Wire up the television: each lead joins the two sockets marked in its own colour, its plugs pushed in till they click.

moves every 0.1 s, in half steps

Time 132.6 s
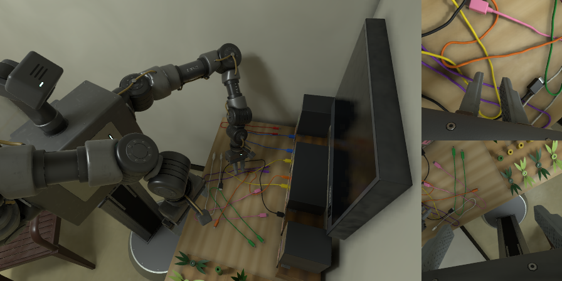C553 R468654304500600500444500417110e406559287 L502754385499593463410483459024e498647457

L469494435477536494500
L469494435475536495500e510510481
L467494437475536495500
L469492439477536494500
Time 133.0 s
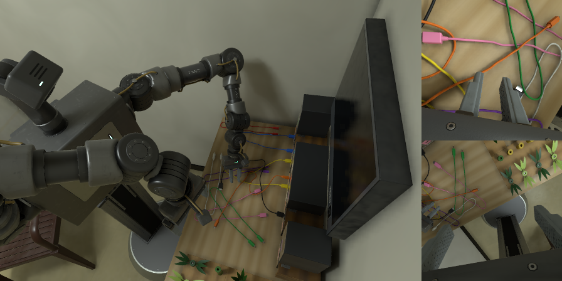C553 R468654304500600500444500417110e406559287 L497753374493587451403482482024e500649454

L467494439477536494500
L467492437477536494500
L465494437477536494500
L467492437477536494500
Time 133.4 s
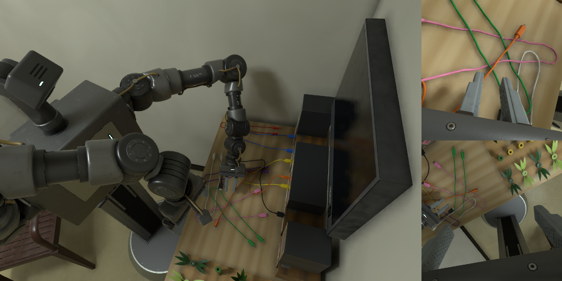C553 R468654304500600500444500417110e406559287 L490752362482579442402485509024e502653448

L467492439477536494500
L467492439475536495500
L465494441475536495500e515518454
L465498439477536492500e516520446
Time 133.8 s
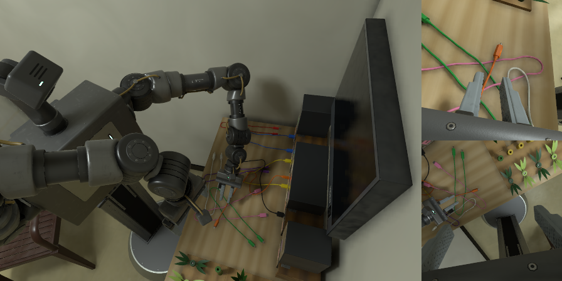C553 R468654304500600500444500417110e406559287 L484750350470570436406492535024e505657440

L465506441479534494500e514524444
L472524451483524496500e508532447
L480540468492514499500e501538456
L488534485e497528476
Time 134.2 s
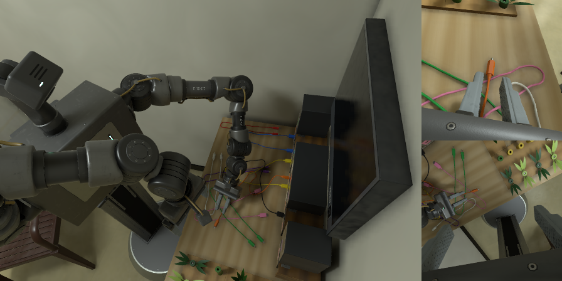C553 R468654304500600500444500417110e406559287 L478755340460564435414500551024e507663430

Le497514492
L500502500
hold
hold
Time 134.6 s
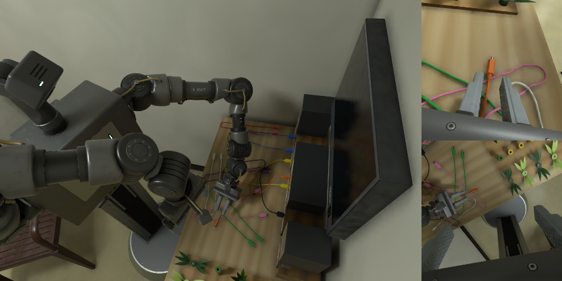C553 R468654304500600500444500417110e406559287 L478756340460564435414499551024e506665429

L492514485498498498500
L483528472498496498500
L476536464
L478534464
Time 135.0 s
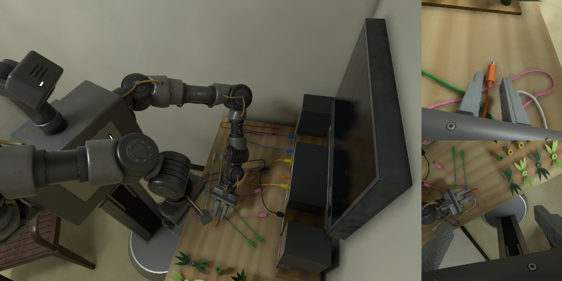C553 R468654304500600500444500417110e406559287 L475761335462564433413501550024e506669425

L480532466
L485526471
L490518483
L495506492
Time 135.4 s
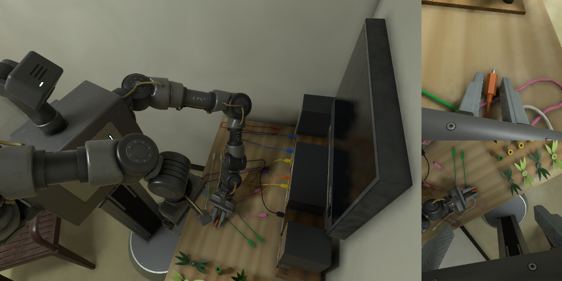C553 R468654304500600500444500417110e406559287 L472766330462564433413501550024e504674419

hold
hold
hold
L500500500500500500476
hold
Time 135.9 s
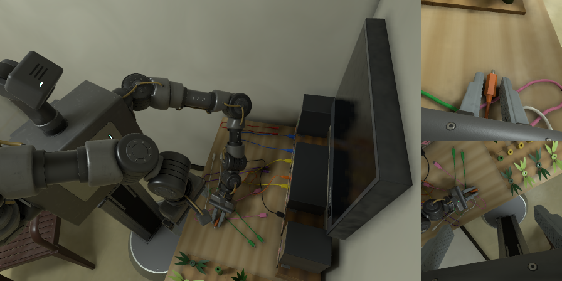C553 R468654304500600500444500417110e406559287 L472766330462564433413501550015e504675419

hold
hold
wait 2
L500484500
L500464500
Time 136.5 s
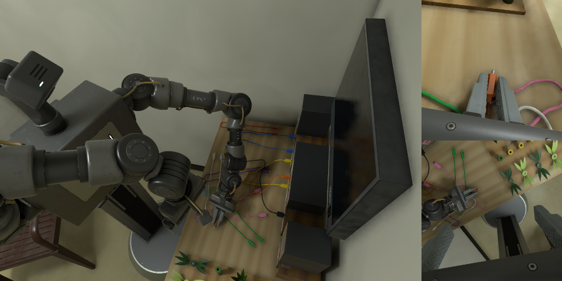C553 R468654304500600500444500417110e406559287 L472765330462564433413501550013e504674419

L500442500e517458512
L500434500
L500440500
L498454500
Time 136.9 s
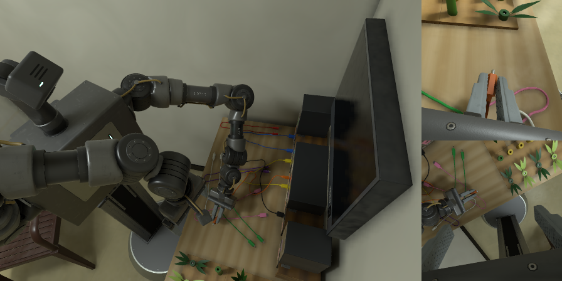C553 R468654304500600500444500417110e406559287 L472754330462564433413501550013e507666422

L500474500
hold
hold
hold
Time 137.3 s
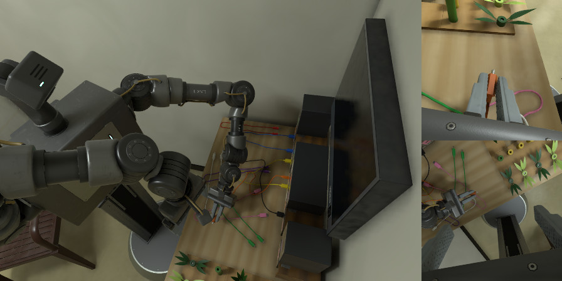C553 R468654304500600500444500417110e406559287 L472751330462564433413501550013e508664423

hold
L498500498e495508507
Le486524520
Le477538531
Le473542533
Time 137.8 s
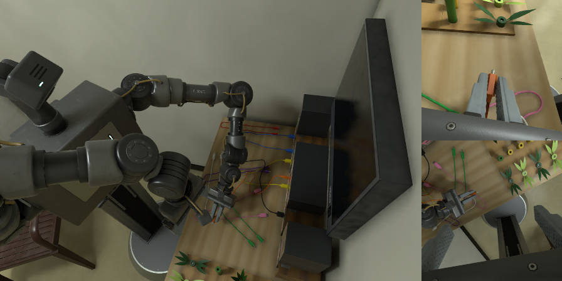C553 R468654304500600500444500417110e406559287 L472751330462564433413501550013e506668426

Le471542531
Le471544527
Le470544523
Le468544520
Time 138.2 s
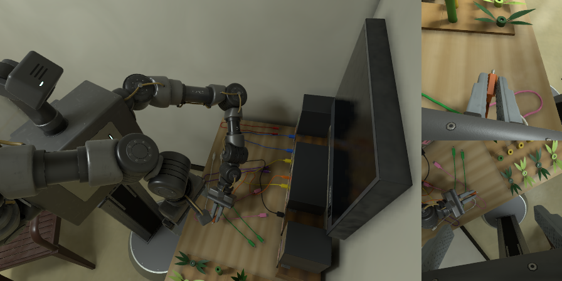C553 R468654304500600500444500417110e406559287 L472751330462564433413501550013e500677432

Le466546518
Le465546514
Le463548510
Le460548506
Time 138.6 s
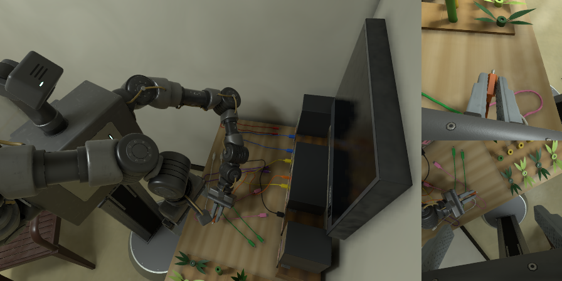C553 R468654304500600500444500417110e406559287 L472751330462564433413501550013e493686435

Le460548504
Le458550501
Le457550495
Le455550491
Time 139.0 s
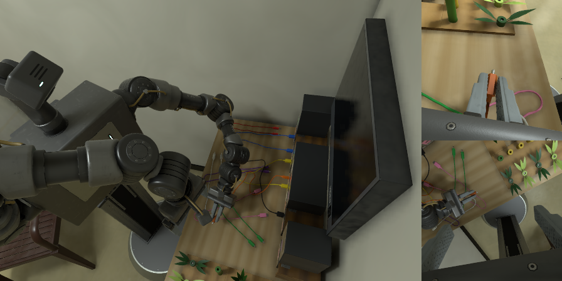C553 R468654304500600500444500417110e406559287 L472751330462564433413501550013e485695435

Le454550487
Le452550481
Le451548477
L500500500e464536480
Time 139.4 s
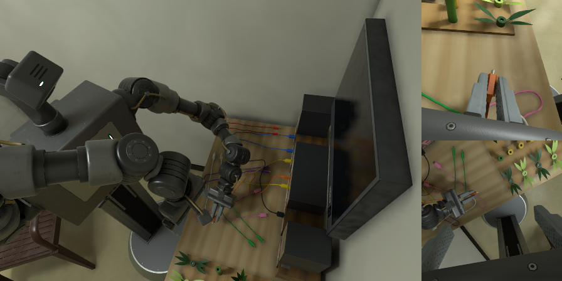C553 R468654304500600500444500417110e406559287 L472751330462564433413501550013e476705433

hold
hold
hold
L517490522502490500500
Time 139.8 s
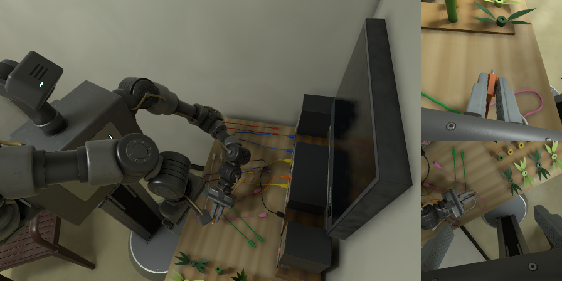C553 R468654304500600500444500417110e406559287 L472751330462564433413501550013e473707431

L537482546502480500500
L558484572500468500500
L570492585498462500500
L579498594498456500500e458472595
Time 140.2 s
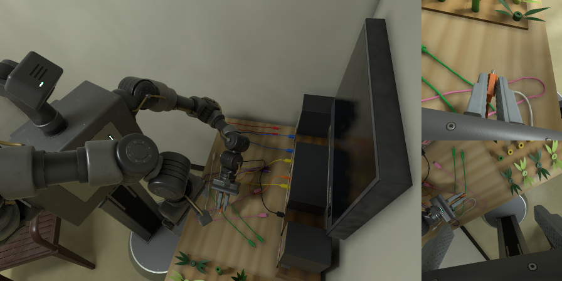C553 R468654304500600500444500417110e406559287 L482748342475564428406500533013e470702446

L581500596500456500500e455470589
L581500596500456500500e455468581
L581500596500456500500e458466573
L581500598500456500500e457468565
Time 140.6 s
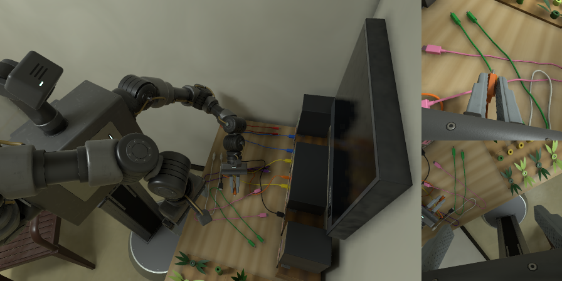C553 R468654304500600500444500417110e406559287 L498748361497564423400500504013e462696462

L581500598500456500500
L581500598500456498500
L579500598500456498500
L581500600500456500500
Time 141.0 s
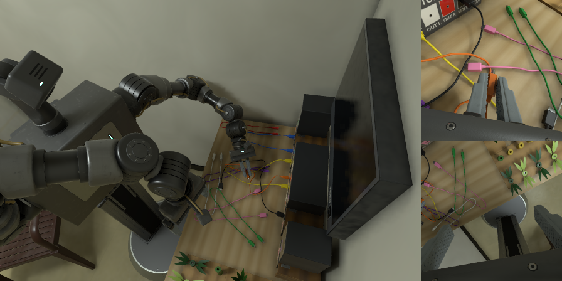C553 R468654304500600500444500417110e406559287 L512748377516564425402500479013e455690472

L579500598500456500500e469490526
L581502600502456500500e470496517
L580502602502454500500
L580500602500456500500
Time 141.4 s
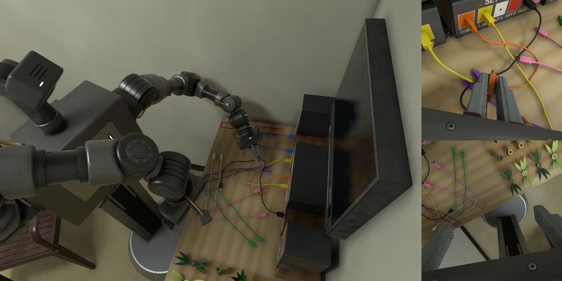C553 R468654304500600500444500417110e406559287 L529748400540564435415500448013e450688476

L578500602500456500500
L580500604500456500500
L578500602502456500500e498506496
L578500602502456500500e503510492
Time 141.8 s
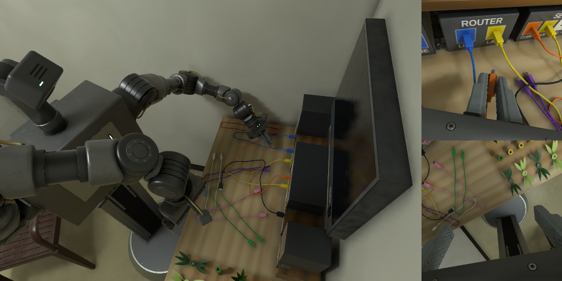C553 R468654304500600500444500417110e406559287 L543748417555564447431499428013e448688477

L576500602502456500500
L578500604500456500500
L576504602500456500500
L575520580500464500500
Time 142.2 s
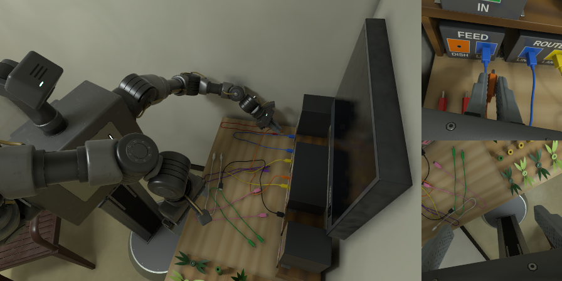C553 R468654304500600500444500417110e406559287 L560748440569564467458499409013e452689475

L572538554502472500500
L567540521502484500500e553524448
L552532496
L531518489
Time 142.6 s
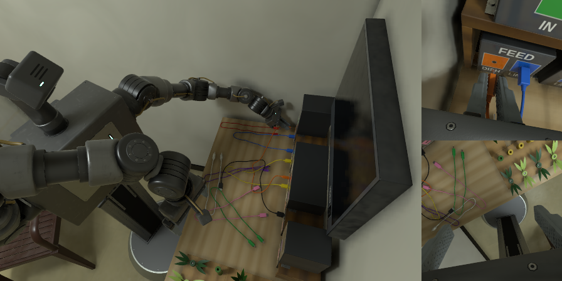C553 R469654304500600500444500417110e406559287 L573755447573564477470499405013e462692466

hold
hold
hold
hold
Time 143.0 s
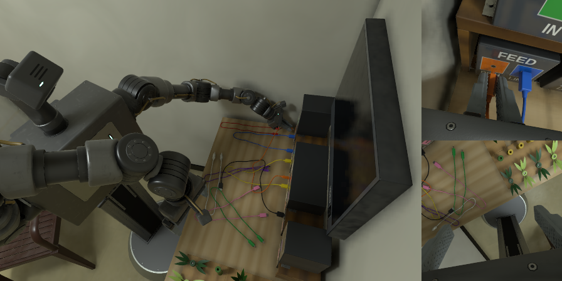C553 R468654304500600500444500417110e406559287 L574756446573565477470500405013e463693465

hold
L508500497
L514500496
L518500496
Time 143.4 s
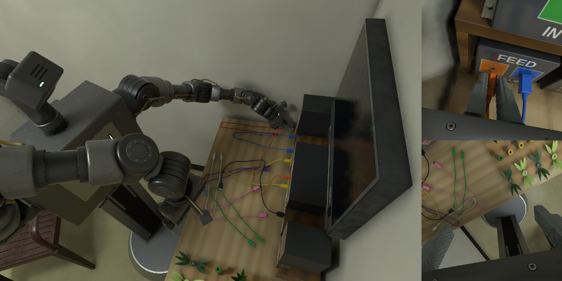C553 R468654304500600500444500417110e406559287 L575756446573565477470500405013e465692464

L517500494
L513498494
hold
hold
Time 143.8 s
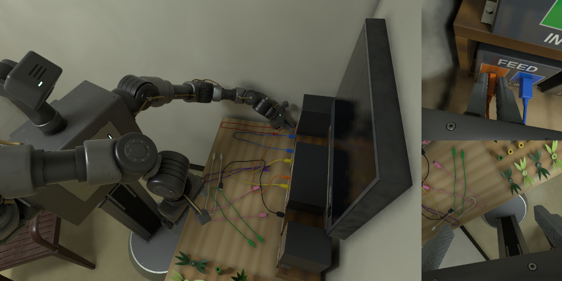C553 R468654305500600500444500417110e406559287 L576756446572565477470500405013e467692463

L517500494
L523500491
L527500491
L525500491
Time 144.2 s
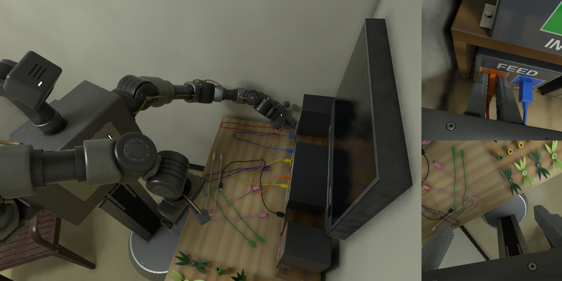C553 R468654305500600500444500417110e406559287 L578756445572566477470500405013e469692462

L525498491500500496500
hold
L515498494
L508498497
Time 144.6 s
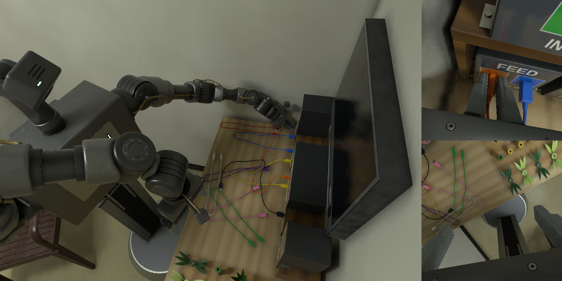C553 R467654305500600500444500417110e406559287 L578756445572566477470500405013e469692462

L502498498
L498498498
L498498498
L498498500
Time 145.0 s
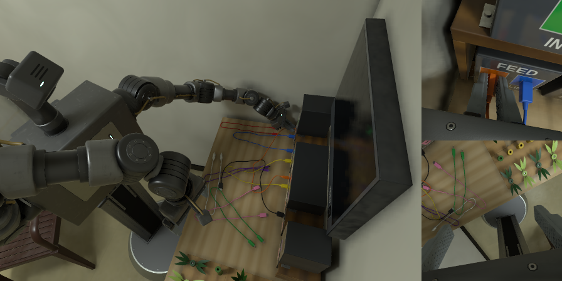C553 R469654304500600500444500417110e406559286 L578756445573565477470500405013e467692462

hold
hold
L498498498500500500514
hold
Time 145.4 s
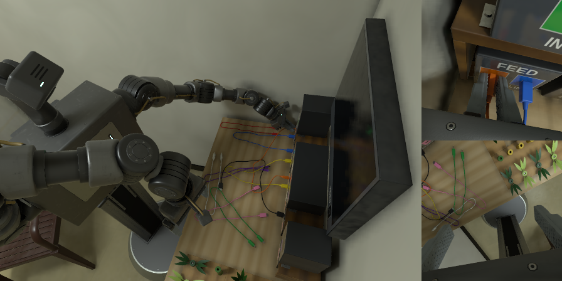C553 R469654304500600500444500417110e406559287 L578756445573564477470500405013e467692463

hold
hold
L496496500
L483484506
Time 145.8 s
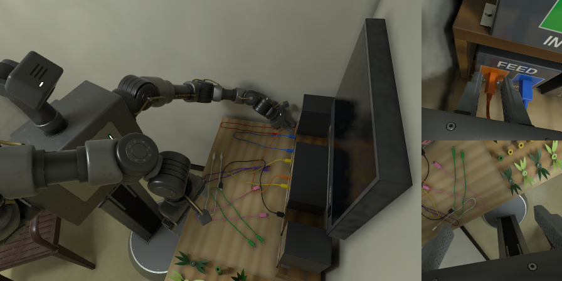C553 R468654304500600500444500417110e406559287 L577756445573564477470500405027e467692463

R500500500 L467470512
L459462511e454492539
L461462510
L474476505
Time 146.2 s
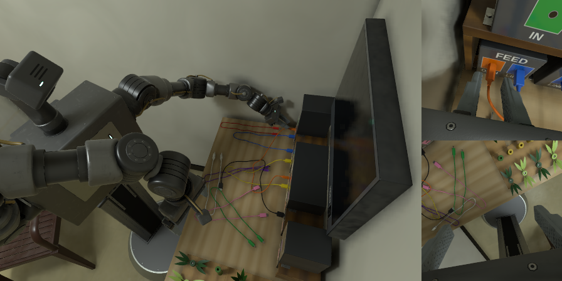C553 R468654305500600500444500417110e406559287 L569749447573564477470500405027e459690470

hold
L500498500
hold
L498500502
hold
